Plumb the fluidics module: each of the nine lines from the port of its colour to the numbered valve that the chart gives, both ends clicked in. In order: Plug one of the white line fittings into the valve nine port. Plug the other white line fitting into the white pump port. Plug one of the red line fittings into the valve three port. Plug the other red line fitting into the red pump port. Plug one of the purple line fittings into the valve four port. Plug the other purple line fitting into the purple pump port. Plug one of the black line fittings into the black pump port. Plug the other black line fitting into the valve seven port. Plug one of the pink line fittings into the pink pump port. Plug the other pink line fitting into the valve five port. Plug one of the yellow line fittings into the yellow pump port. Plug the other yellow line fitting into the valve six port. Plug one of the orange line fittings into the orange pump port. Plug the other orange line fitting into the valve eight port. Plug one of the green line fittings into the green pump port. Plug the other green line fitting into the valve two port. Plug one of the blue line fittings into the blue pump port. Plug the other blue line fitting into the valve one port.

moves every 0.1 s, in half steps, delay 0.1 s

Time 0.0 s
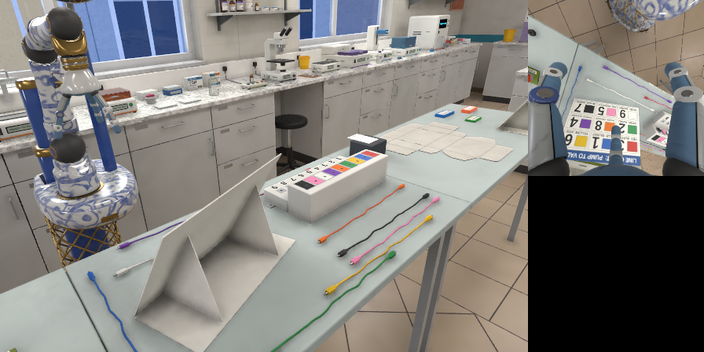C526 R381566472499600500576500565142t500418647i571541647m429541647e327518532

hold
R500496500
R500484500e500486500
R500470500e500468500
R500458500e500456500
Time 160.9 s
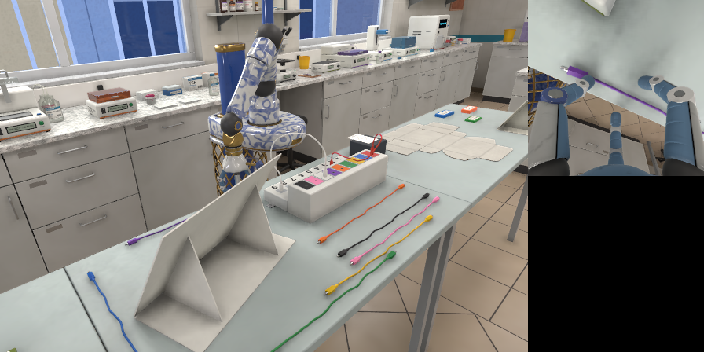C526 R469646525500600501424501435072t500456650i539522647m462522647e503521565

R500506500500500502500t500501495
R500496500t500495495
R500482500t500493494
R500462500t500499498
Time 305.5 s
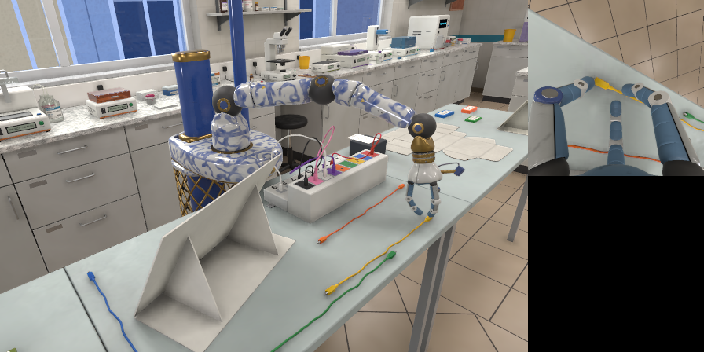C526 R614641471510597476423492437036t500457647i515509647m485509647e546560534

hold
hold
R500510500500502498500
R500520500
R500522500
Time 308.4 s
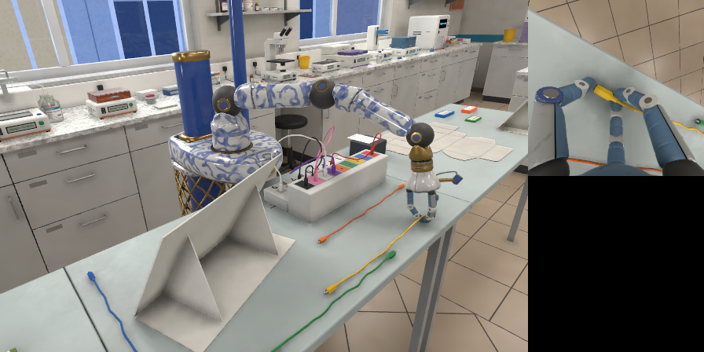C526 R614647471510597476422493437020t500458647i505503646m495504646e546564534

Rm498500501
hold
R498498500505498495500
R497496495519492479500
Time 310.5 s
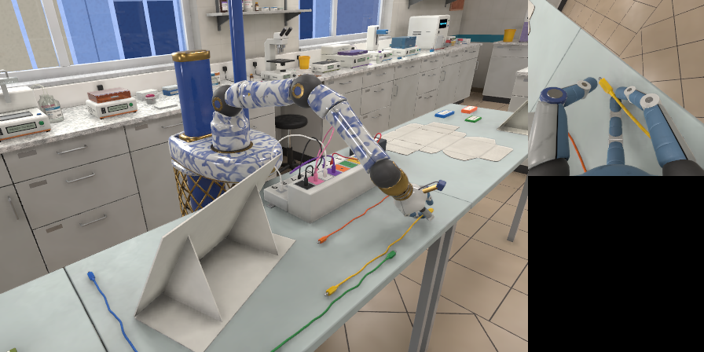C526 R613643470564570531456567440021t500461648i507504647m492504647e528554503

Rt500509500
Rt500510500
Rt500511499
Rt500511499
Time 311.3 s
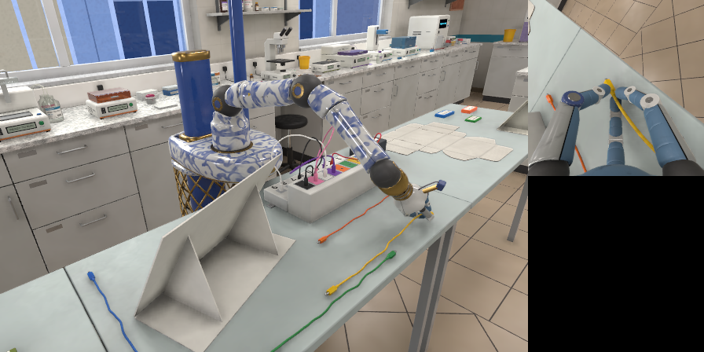C526 R613643470564570531456567440006t500484648i507504647m492504647e528554503

Rt500505498m503500498
Rt500505499i498500498m503498498
Ri498499498m503497498
Ri498498498m503495499
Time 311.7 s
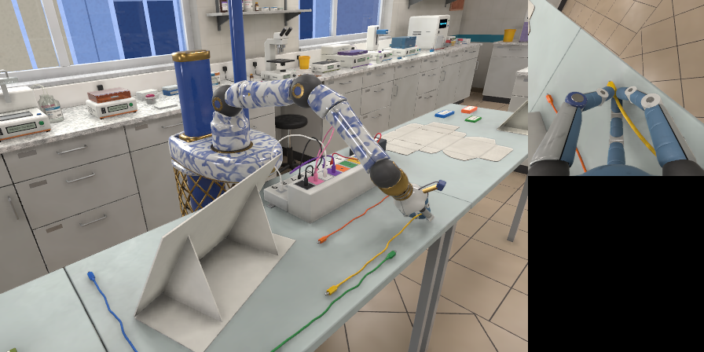C526 R613643470564570531456567440004t500489647i507505647m493506646e528554503

Rt500502499i497496499m503494499
Rt500501498i497495499m502493499
hold
hold
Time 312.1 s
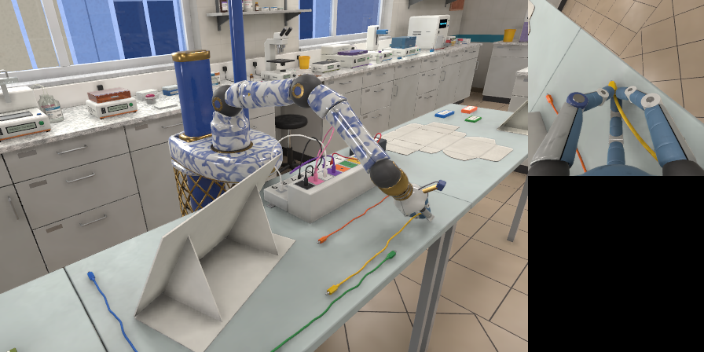C526 R613643470564570531456567440003t500488647i507504647m493504647e528554503

hold
R500494500
R500488500
R498478500500500502500
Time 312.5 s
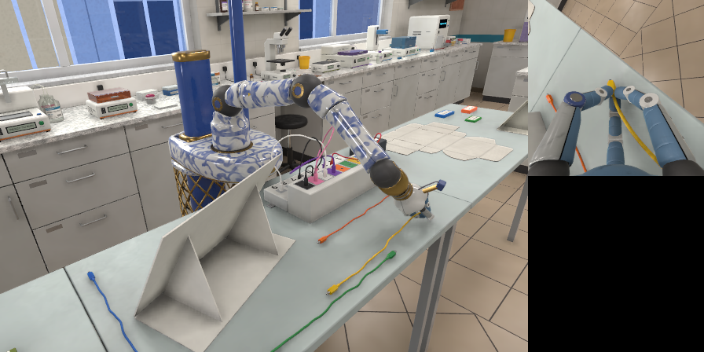C526 R613643470564570531456567440003t500486647i507502647m493502647e528554503

R496466499496500507500
R492452500491500514500
R490444500485502522500
R485438501481502531500
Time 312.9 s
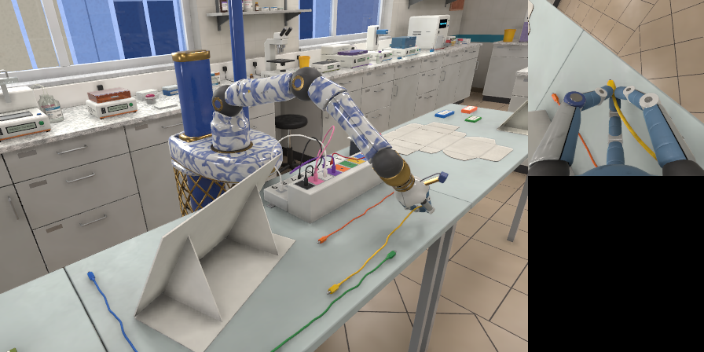C526 R612637470561574529452563438003t500486647i507502647m493502647e529548506

R484432499476502536500
R482428498474502540500
R480428498473502541500
R480426498473502541500
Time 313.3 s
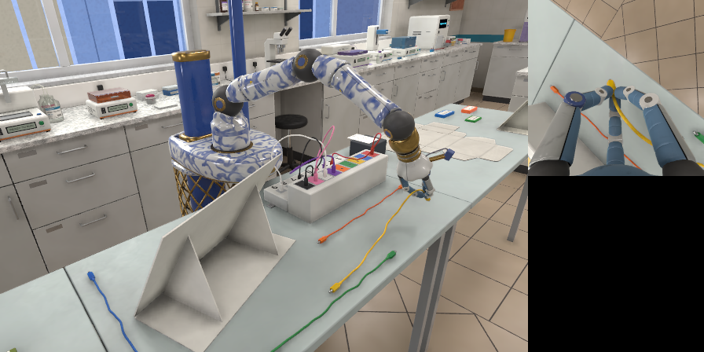C526 R608623469541590515439540431003t500486647i507502646m493502647e532537517

R482426498473500541500
R480424498473496541500
R476420497474492540500
R472408496476486530500
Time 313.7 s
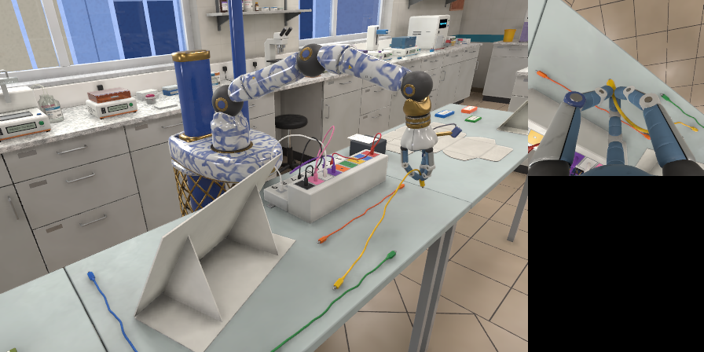C526 R603608468514599497432508427003t500486647i507502646m492502647e535536526

R467396493480480520500e496478520
R463384492483476511500
R461376492487472503500
R461376492488470498500
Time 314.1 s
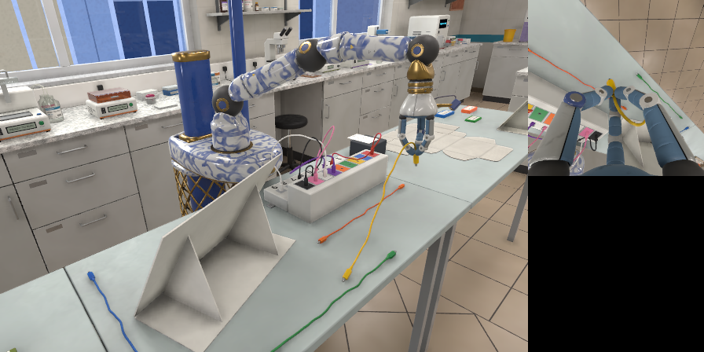C526 R596587466500599483443486419003t500486647i507502646m492502647e534531530

R464388497489472496500
R472416517494474501500
R481448545502478509500
R486484579509484518500
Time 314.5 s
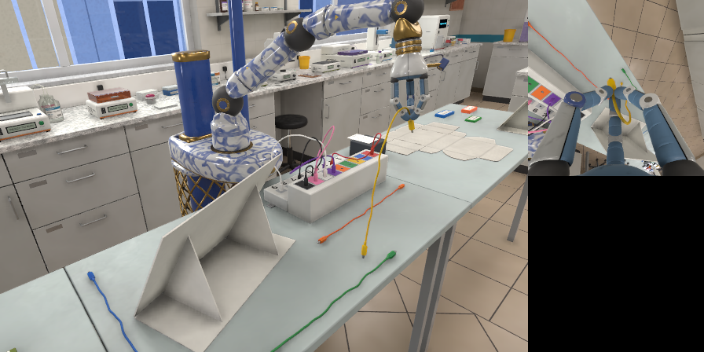C526 R589564466506597477460481410003t500486647i507502646m492502647e526517536

R491508606513490525500
R490522627511496518500
R487526634
R482528639502500502500e459456600
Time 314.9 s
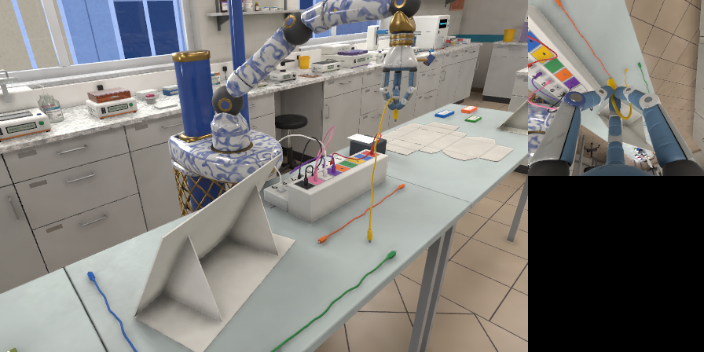C526 R587563487496599484471483406003t500486647i507502646m492502647e524512546

R482528637
R485536632
R485542625
R484546607
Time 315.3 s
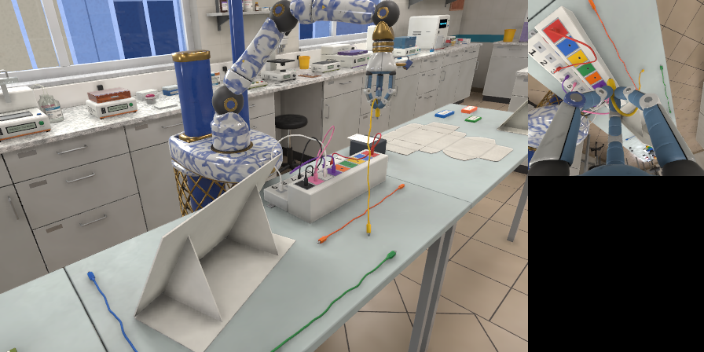C526 R583570515495599484471483406003t500486647i507502646m492502647e515504565

R489548584
R493544556
R496532532
R500518512
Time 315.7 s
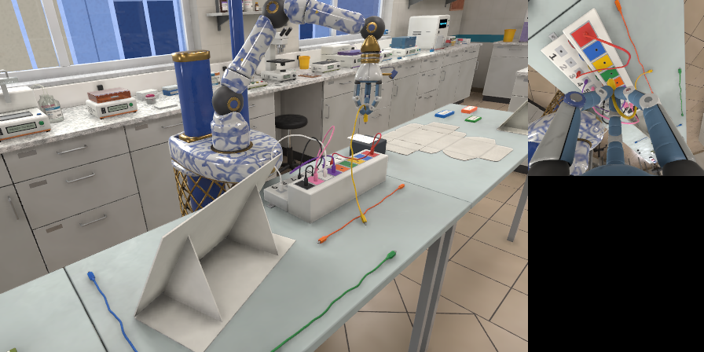C526 R581580534495599484471483406003t500486647i507502646m492502647e510502573

hold
R500500500
hold
R500500500
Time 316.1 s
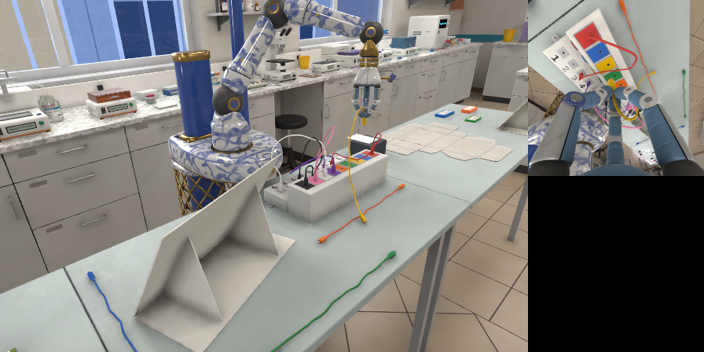C526 R581582535495599484471483406003t500486647i507502646m492502647e510502574

R500512498500500502500
R500528498499500504500
R500548500498500508500
R500564500498500508500
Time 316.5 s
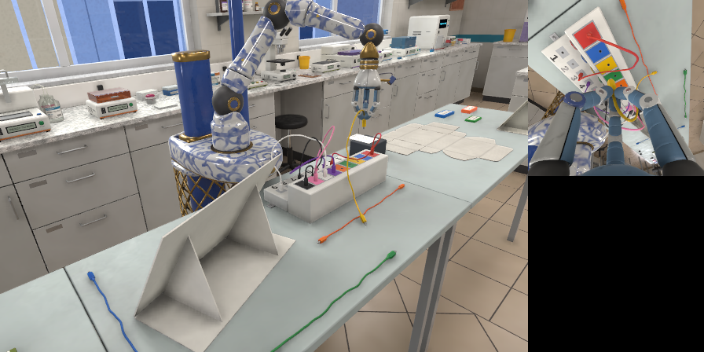C526 R581585535493598484471483406003t500486647i507502646m492502647e511503574

R500574498496502507500
R497574495496502507500e533532517
R493566496e528528514
R489556496499500504500
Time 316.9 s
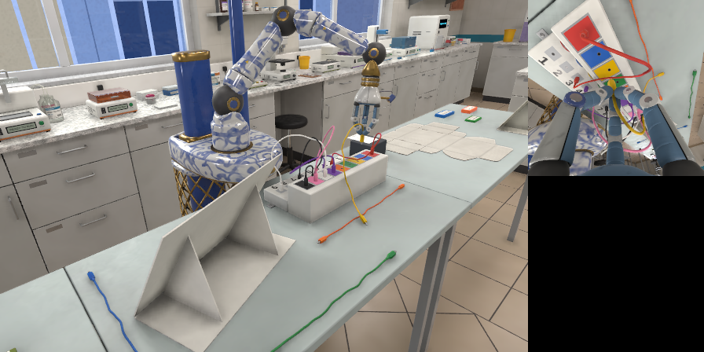C526 R580599535487598482471479407003t500486647i507502646m492502647e518509577

R489540496
R491526496
hold
R498504500
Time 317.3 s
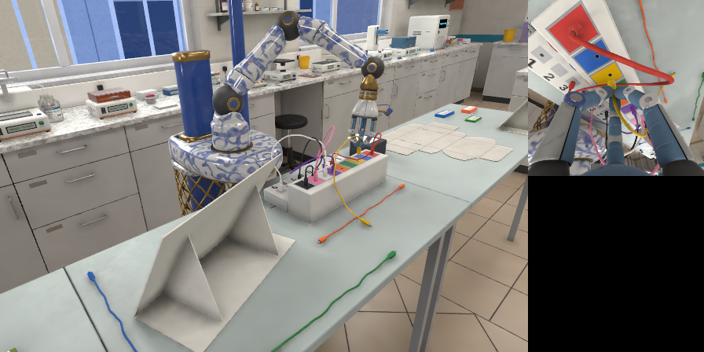C526 R578609534485597482472478407003t500486647i507502646m492502647e521512578

R500500500
hold
hold
hold
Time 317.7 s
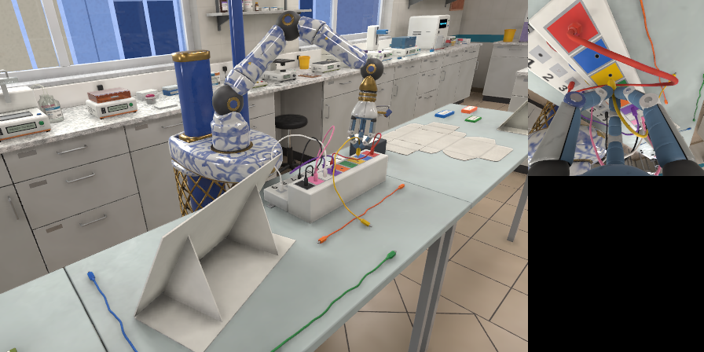C526 R578609534485597482472478407003t500486647i507502646m492502647e521512578

R500502498503500495500
R500506498504498491500
R498510498
R498514500502500498500
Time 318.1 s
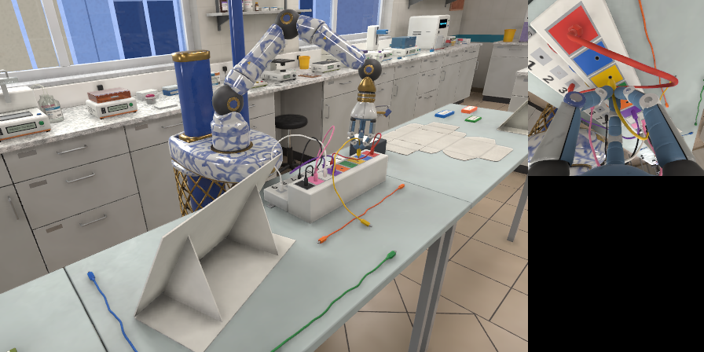C526 R578610534489598483472481406003t500486647i507502646m492502647e520511577

R496514499
R493514496
R492510498
R498510500
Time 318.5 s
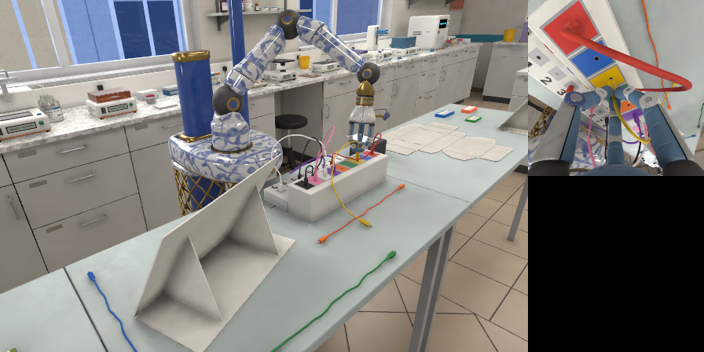C526 R577613534489598484471482406003t500486647i507502646m492502647e521511577

R502510500499500496500
R502512498498500491500
hold
R500506500
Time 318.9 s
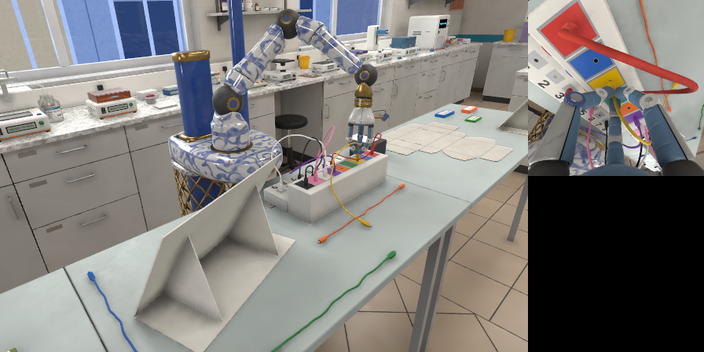C526 R577615533493598483471482406003t500488646i507503646m492502647e520511577

Rt500501501i500503500m502503499
Rt500502501i501504500m501505499
Rt500503501m501506499
Rm502503498
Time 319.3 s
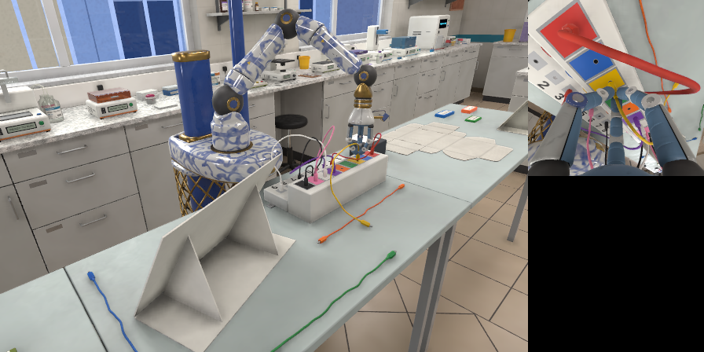C526 R577615534493598483471482406005t500489647i508506647m492507647e520511577

Rt500500501i499498500m503499498
Rt500497501i497495499m504493498
R500502500t500505497i494494496m504493497
R499500504t500507497i493494495m506493496
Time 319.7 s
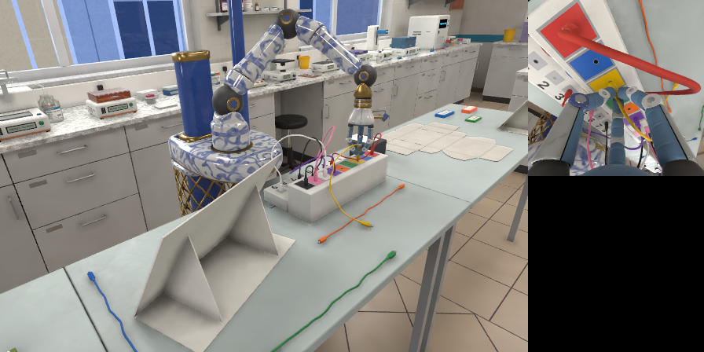C526 R577615534494598483471482406004t500490647i508505647m493507647e520511577

R500500508i493495495
Rt500508497i492495495m507494495
Rt500509496i491494495m508493495
Rt500509495i490494494m509492494
